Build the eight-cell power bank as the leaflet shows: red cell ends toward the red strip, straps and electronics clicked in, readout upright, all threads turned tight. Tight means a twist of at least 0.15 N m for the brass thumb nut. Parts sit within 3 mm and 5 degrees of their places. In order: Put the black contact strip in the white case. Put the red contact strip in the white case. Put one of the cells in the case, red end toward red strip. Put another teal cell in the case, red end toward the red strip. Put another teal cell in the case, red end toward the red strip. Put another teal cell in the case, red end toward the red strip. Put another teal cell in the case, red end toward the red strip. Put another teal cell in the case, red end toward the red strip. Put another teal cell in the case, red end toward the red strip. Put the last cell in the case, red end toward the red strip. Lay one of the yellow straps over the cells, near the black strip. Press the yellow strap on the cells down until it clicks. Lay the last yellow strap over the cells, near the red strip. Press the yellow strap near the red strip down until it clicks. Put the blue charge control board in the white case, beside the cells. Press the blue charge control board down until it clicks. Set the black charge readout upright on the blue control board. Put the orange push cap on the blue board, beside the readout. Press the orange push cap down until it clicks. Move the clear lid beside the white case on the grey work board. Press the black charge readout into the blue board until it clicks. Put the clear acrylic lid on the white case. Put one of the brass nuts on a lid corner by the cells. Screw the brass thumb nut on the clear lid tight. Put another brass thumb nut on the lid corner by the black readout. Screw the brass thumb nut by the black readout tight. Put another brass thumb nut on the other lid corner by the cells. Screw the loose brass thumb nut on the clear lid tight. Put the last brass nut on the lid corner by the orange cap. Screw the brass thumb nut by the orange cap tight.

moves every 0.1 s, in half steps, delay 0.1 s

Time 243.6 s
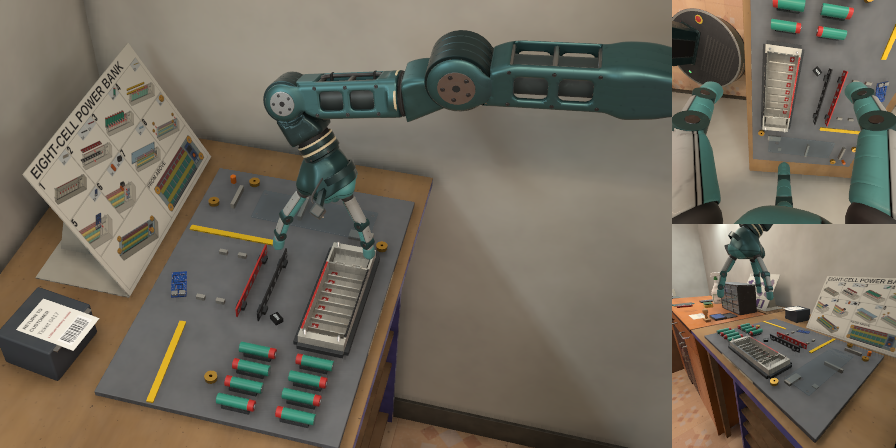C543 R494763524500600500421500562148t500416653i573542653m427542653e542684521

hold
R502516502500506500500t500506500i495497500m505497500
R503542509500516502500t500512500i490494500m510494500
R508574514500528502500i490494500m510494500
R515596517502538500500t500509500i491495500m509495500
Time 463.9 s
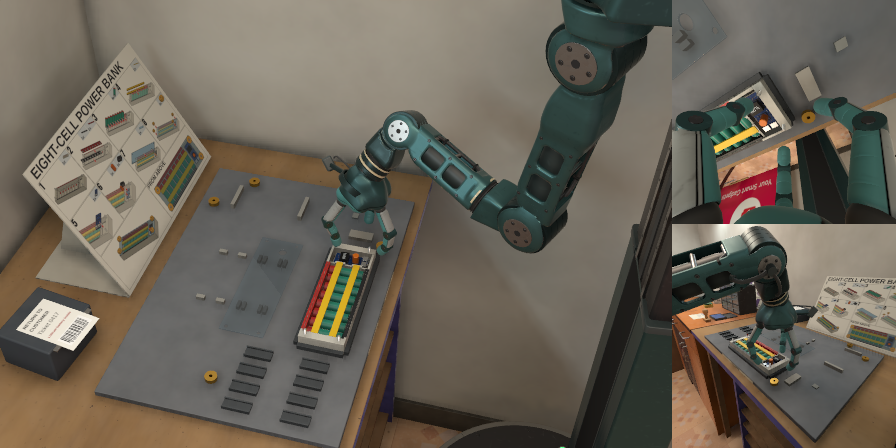C543 R510800560500600500597500525081t500451652i542524652m458524652e577756522

hold
R500514500
R498528500500500498500
R498528500
R498518500
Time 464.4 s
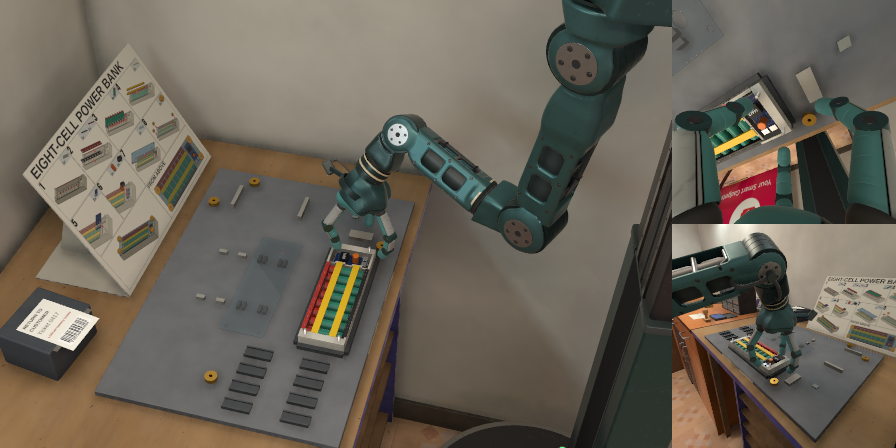C543 R510803560500600500597500525082t500451652i543525652m458525652e577756522

R502508500
hold
R502500500
R502500498
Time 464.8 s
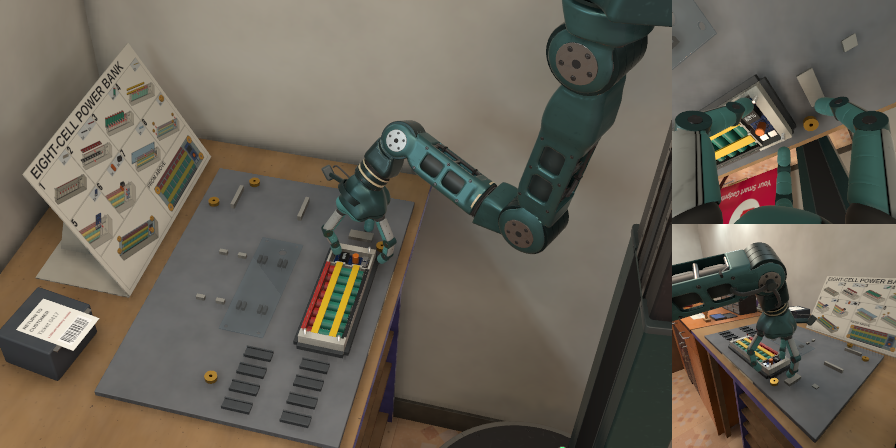C543 R510806560500600500597500525082t500451652i543525652m458525652e577756522

hold
R502500500
hold
hold
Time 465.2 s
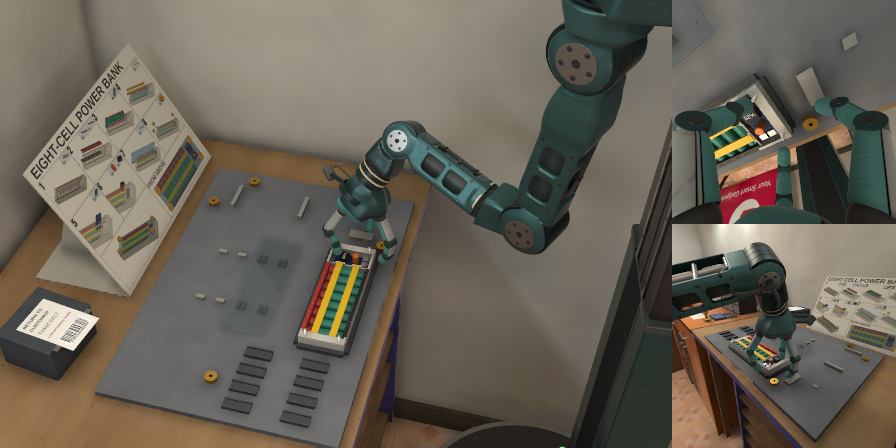C543 R511806560500600500597500525082t500450652i543525652m458525652e578756521

hold
R498486500i495497500m505497500
R496474497500502500500i490494500m510494500
R480472488500514500500i490494500m510494500
R463482478500526500500i490494500m510494500
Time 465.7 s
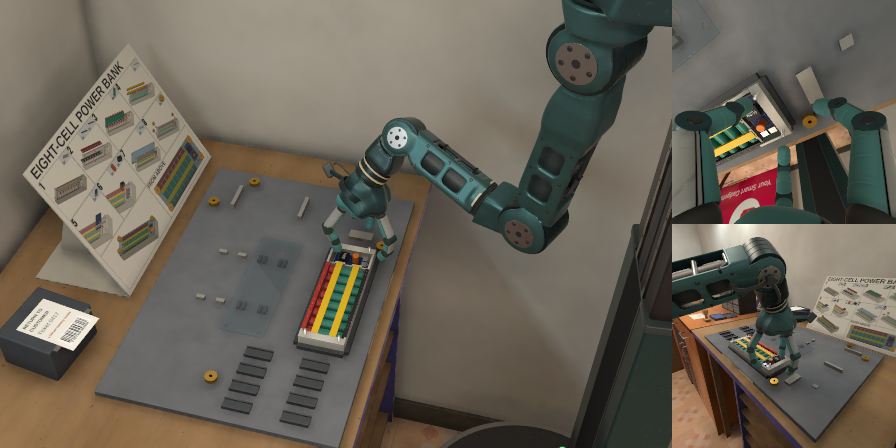C543 R510803559500600500597500525076t500450652i539523652m461522653e577756522

R454494472500528500500i490494500m511494500
R460502475500524500500i490494500m511494500
R476504484500514502500t500503500i498499499m502499499
R493502495500506502500t500512499i491495497m509495496
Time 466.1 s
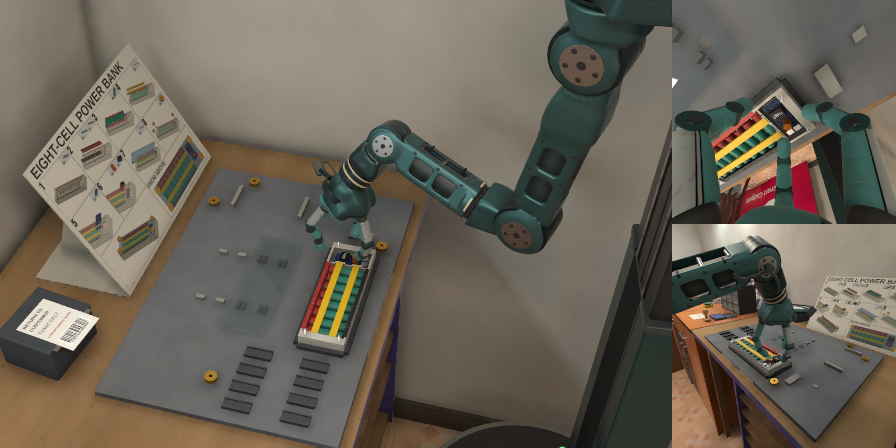C543 R503801555501600500600499507058t500450652i527516652m474515653e575755522

Rt500505500i497498500m503498500
Rt500507500i498499501m502499501
Rt500508501i500500502m500500502
Rt500511501
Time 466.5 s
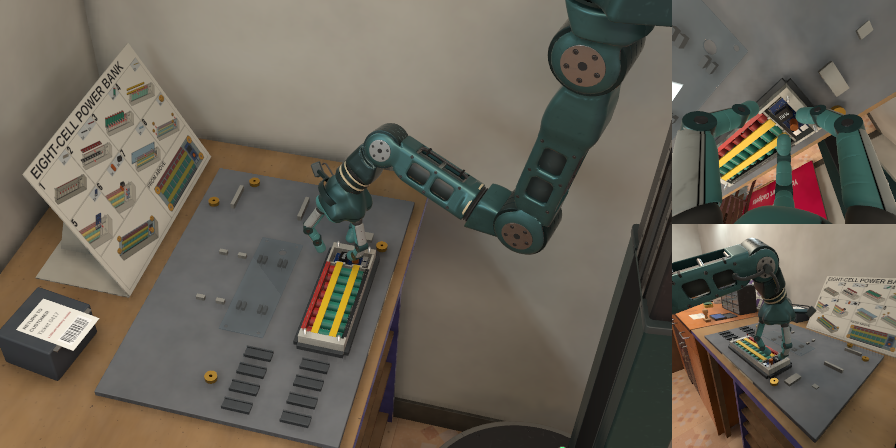C543 R502801554500600500600500504045t500458652i522513652m478512652e575755521

Rt500512500
Rt500503499i495497498m504497498
Rt500510496i485491493m514492493
Rt500504500i500500501m499500500
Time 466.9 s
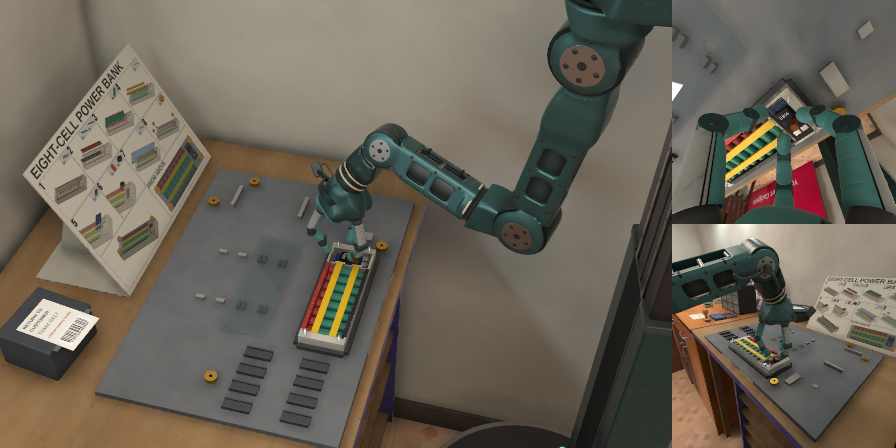C543 R502801554500600500600500505036t500470652i522513652m479512652e575755521

Rt500505499i497498499m503498499
Rt500496502i508505503m492505504
Rt500500501
hold
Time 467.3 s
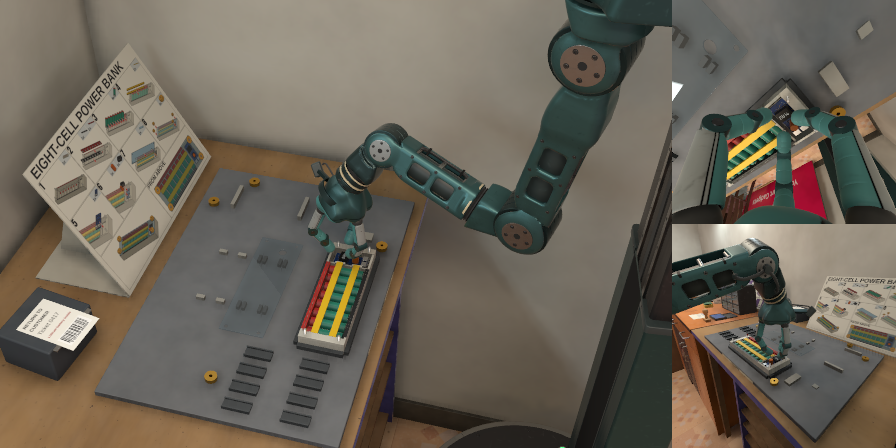C543 R502801554500600500600500505026t500475651i517510651m483510651e575755521

Rt500503501i498499501m503498501
Rt500505500
Rt500505500
Rt500506500i496498500m505497500
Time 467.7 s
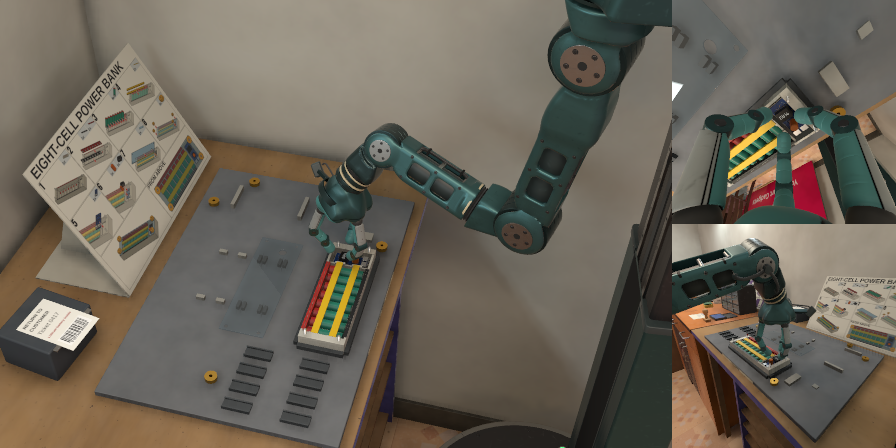C543 R502801554500600500600500505029t500476653i519511652m481511653e575755521

Rt500505500i496497500m505497500
Rt500505500i496497500m505497500
Rt500505500i496497500m505497500
Rt500505500i495497500m505497500
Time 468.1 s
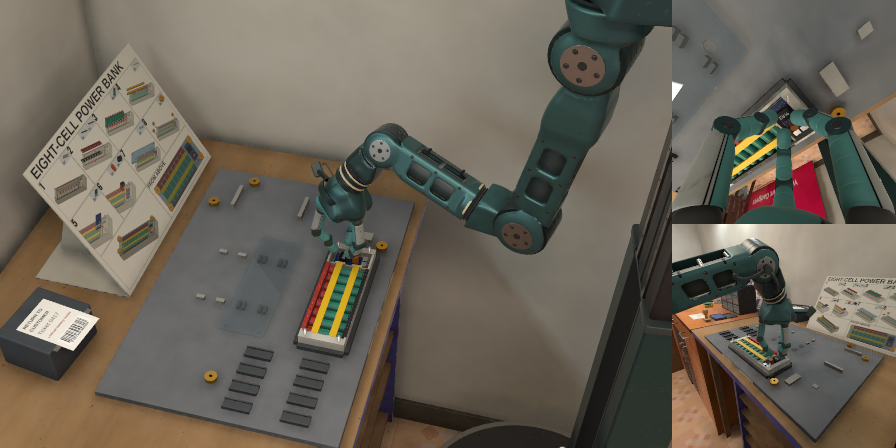C543 R502801554500600500600500505017t500483653i515509653m487508653e575755521

Rt500505500i495497500m505497500
Rt500505500i495497500m506497499
Rt500505500i495497500m506497499
Rt500505500i495497500
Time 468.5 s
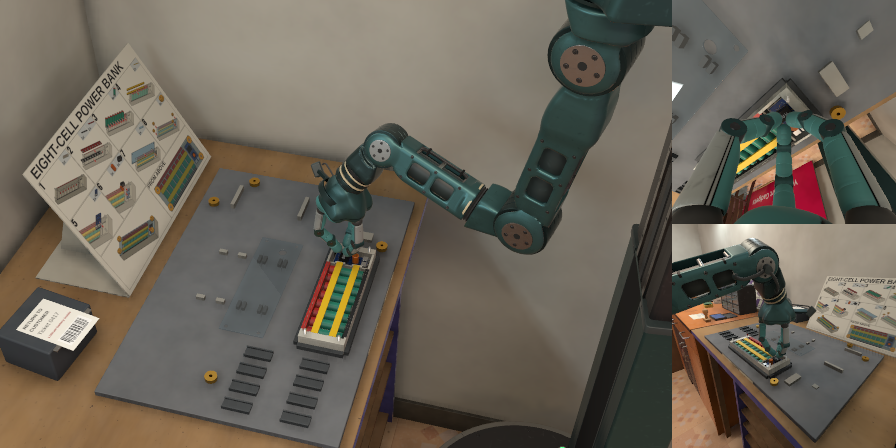C543 R502801554500600500600500505004t500489653i510506653m492505653e575755521

Rt500505500i495497500
Rt500505498i494496497m506496497
R500502500500506500500t500505497i493496496m507496496
R500508500500518500500t500505497
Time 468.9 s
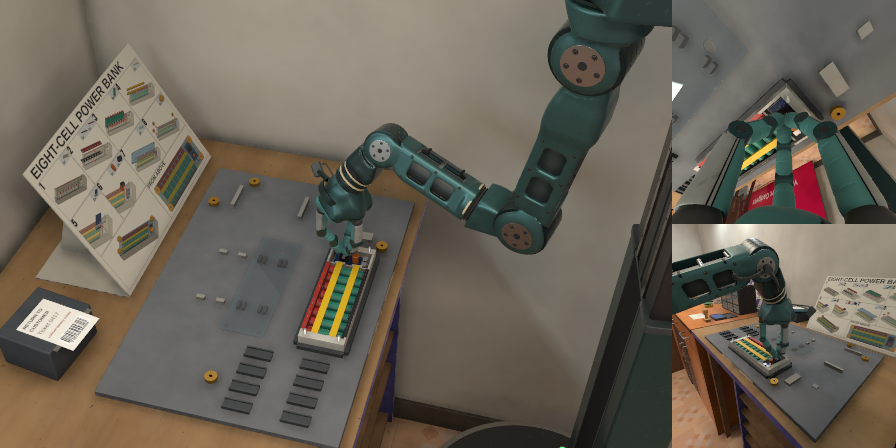C543 R502801554500600500600500505000t500492654i507504654m493504654e575755521

R500514498500524500500i493496496m507496496
R500516498500518500500t500505498
R500512498500510500500
hold
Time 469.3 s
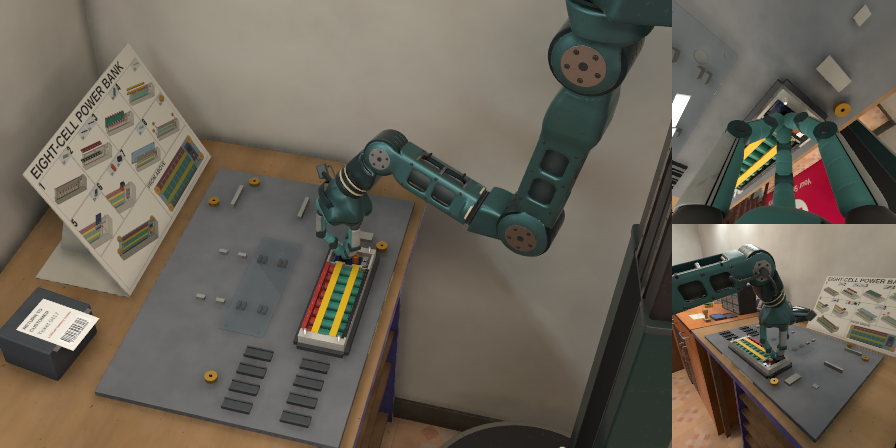C543 R502804554500600500600500492000t500492653i507504654m494504653e576756520

hold
R500504500500496500500i494496496
R500504500500492500500
R500506500500492498500
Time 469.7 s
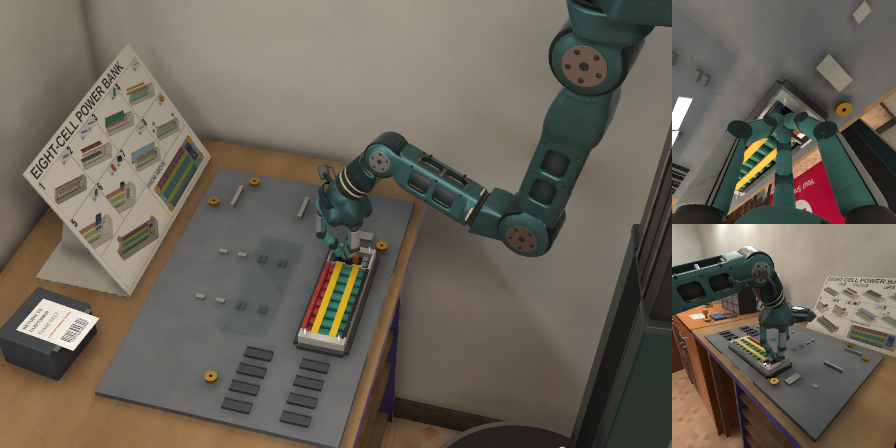C543 R502804554500600500600500491000t500492653i507504653m494504653e576756520

R500506500500492498500
R500512500i494497497m506497497
R500518500t500512493i485491490m515491490
R500522500t500511494i486492491m515491491
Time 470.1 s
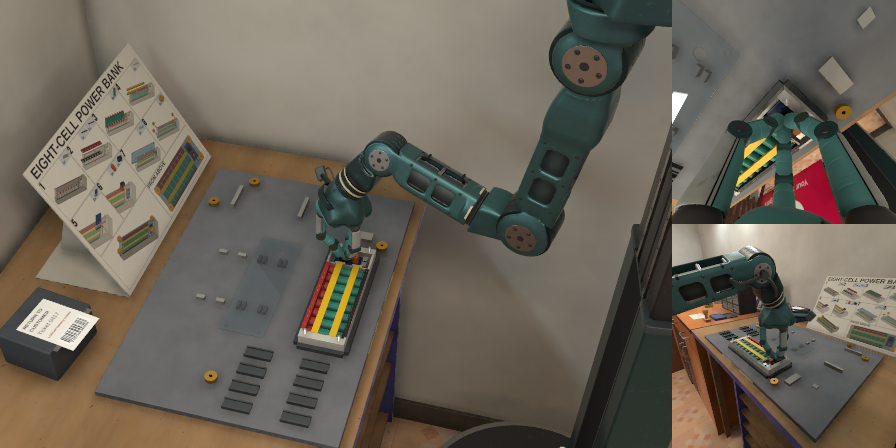C543 R502804554500600500600500496000t500492653i507504653m494504653e576755520

R500528500t500507496i491495495m510494495
R500528500t500507497
R500530500
hold
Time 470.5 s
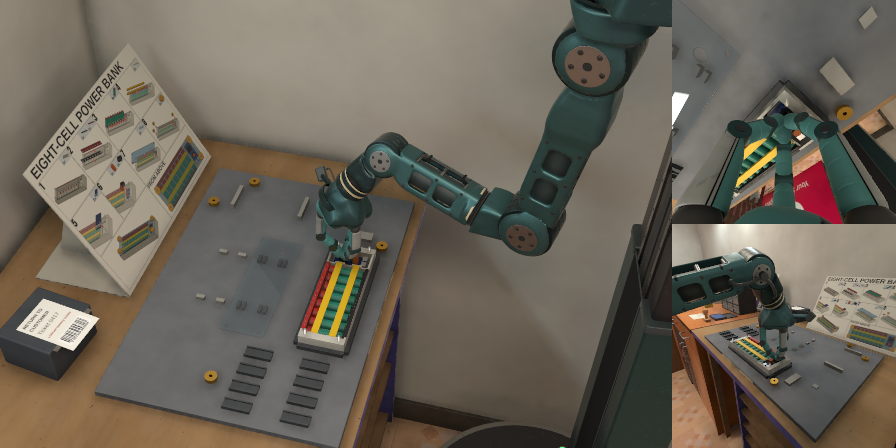C543 R501805554499600501600501495000t500492653i506504652m494503653e576755521

hold
R500524500t500508496i490494495m511493495
R502516500t500509495i489493494m512493494
R502510500t500510495i487493493m514492493
R502504500m513492493
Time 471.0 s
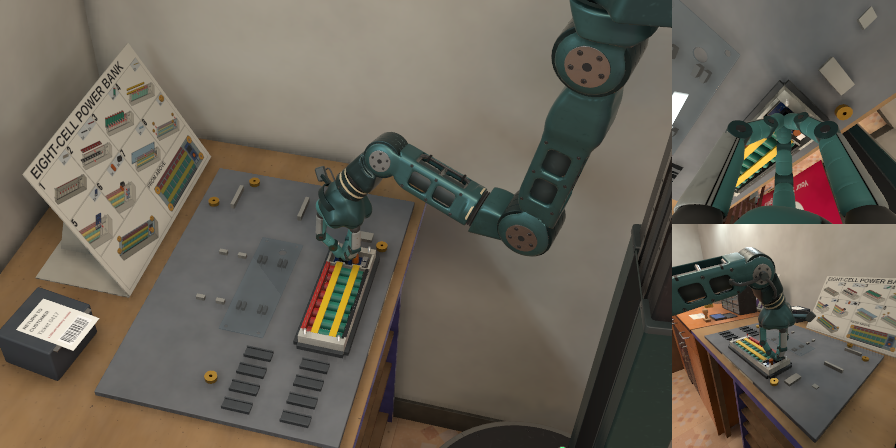C543 R501804554500600500600500496000t500492653i506504653m494503653e576756521

R502502500t500507497i491495495m509495495
Rt500508496i489494494m510494494
Rt500509495i488493493m512493493
Rt500510495i487493492m513493492
Rt500511494i486492491m514492491
Rt500512494i485491491m515491491
Ri485491490m515491490
R500496500500498500500t500503496i493496494m507496494
R500488500500496500500t500487499i509505498m490506498
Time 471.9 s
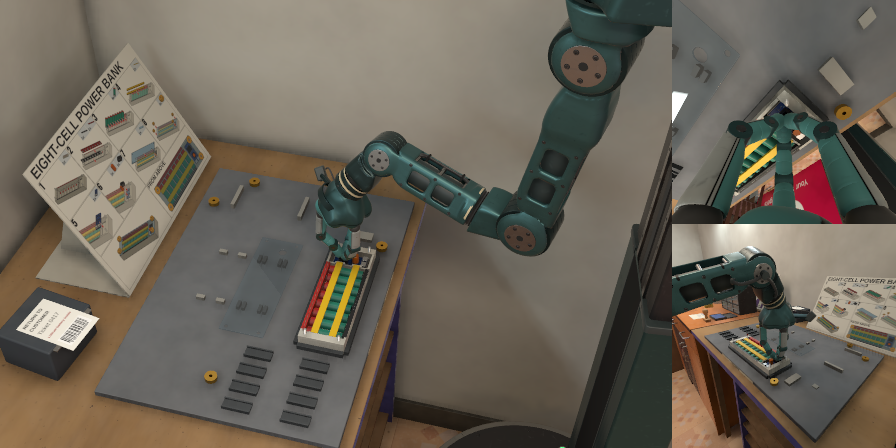C543 R501804554500600500600500496000t500493653i506504653m494503653e576756520

R500484500500490500500t500477499i520512499m479512499
R500484500500484500500t500478501i521512501m479512501
R500492500500488500500
Ri507504501
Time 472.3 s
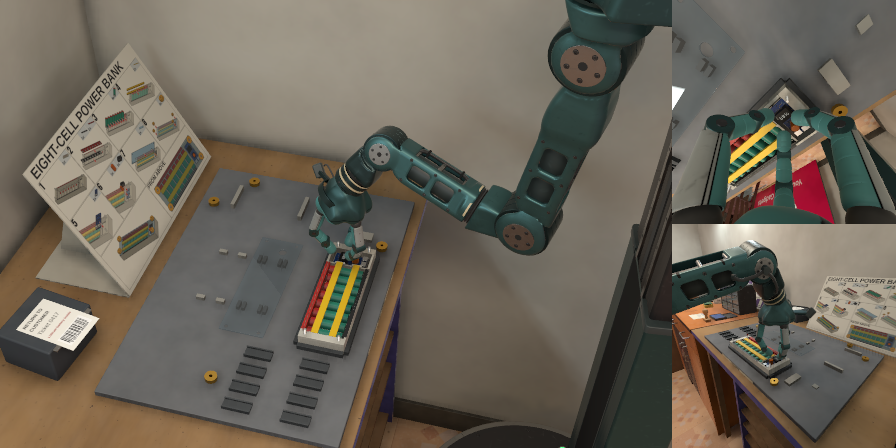C543 R502802554500600500600500502032t500474652i520512652m480512652e575755521

Ri502501500
hold
hold
R481490493500490500500t500495500i504502500m496502500
R458484485500478500500t500489500i509505500m491505500
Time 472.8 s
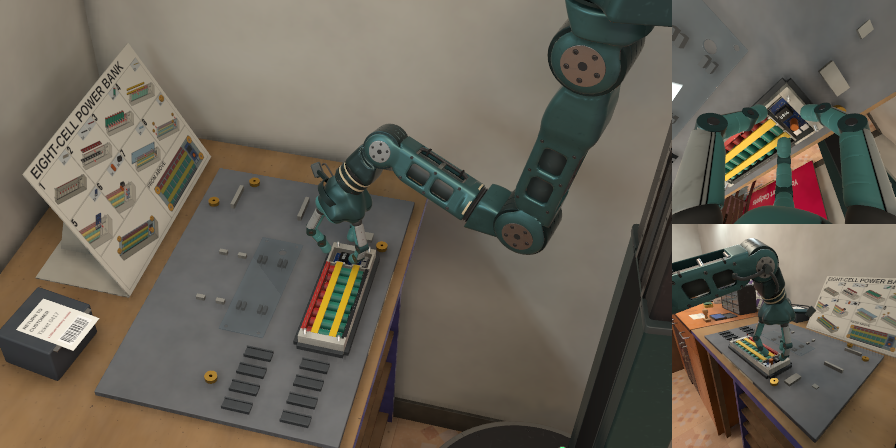C543 R502801554500600500600500504046t500469653i527516653m473516653e575755521

R429484474500466500500t500485500i514508500m487508500
R408492466500456500500t500483500i516509500m484509500
R397494462498450500500t500482500i517510500m483510500
R395494462498448500500t500482500i517510500m483510500
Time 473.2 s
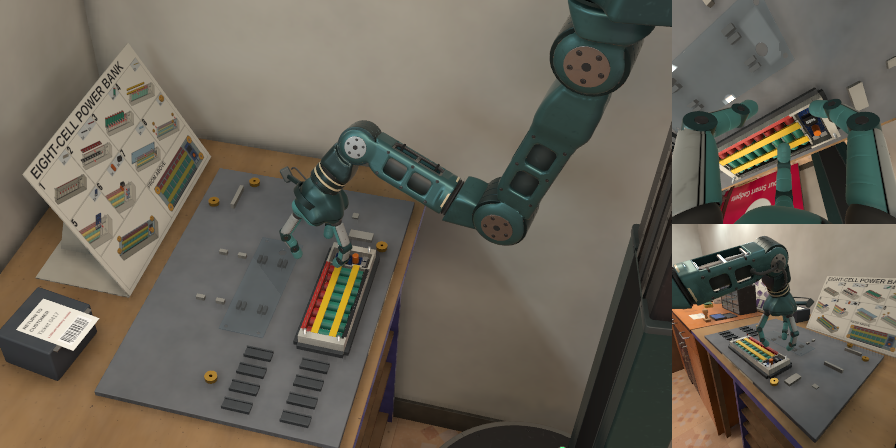C543 R488799549500600501596500527074t500454653i539523653m461522653e564753525

R395494462500448502500t500482499i517510499m483510499
R403494463500452502500t500487499
R420494468498460502500
R441496476498470502500t500497500i503502500
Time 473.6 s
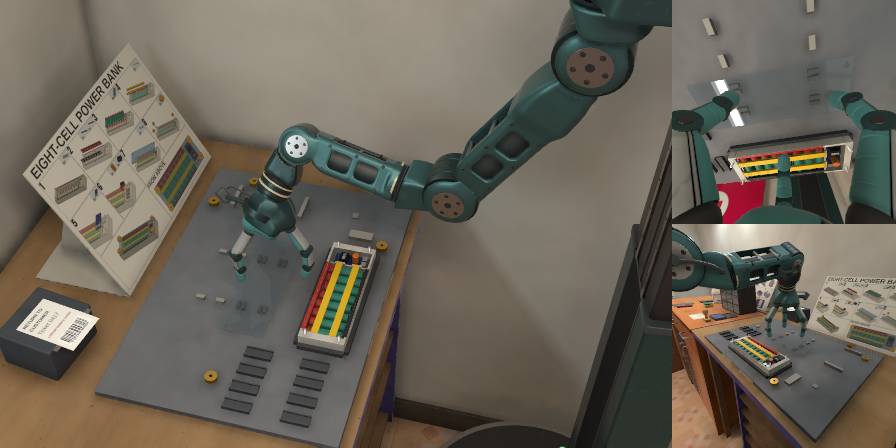C543 R467798541501600501580499560118t500433652i558534652m442534653e543744530

R467504488500484502500
R489510496
R502510500500500500500
R504506501
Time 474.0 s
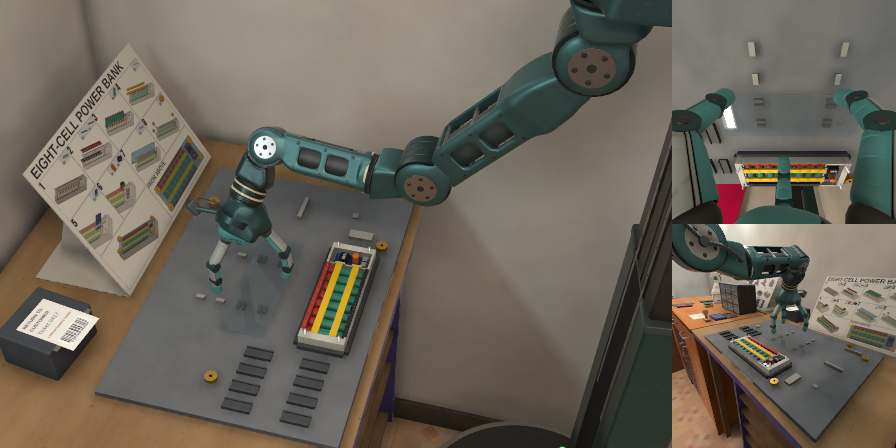C543 R458798538500600500571500570124t500430652i561536652m439535652e534737531

hold
R500502500
hold
hold
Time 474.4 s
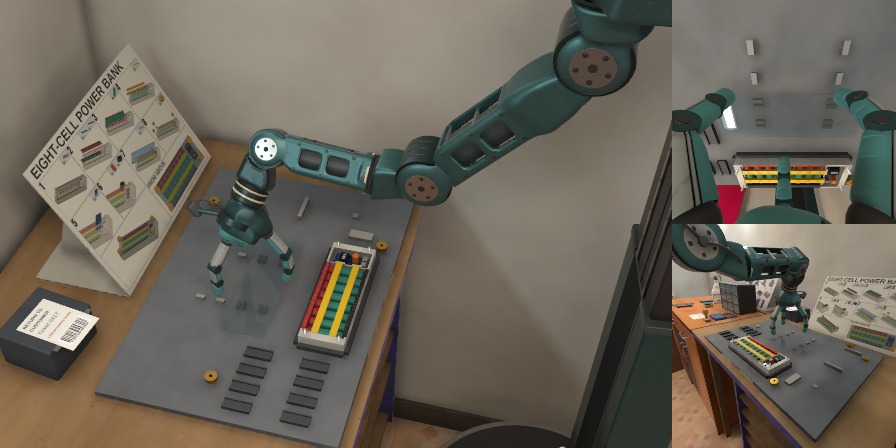C543 R459799538500600500571500570124t500430652i562536652m439535652e534738531

hold
R502524502
R504546503500502500500
R504554503
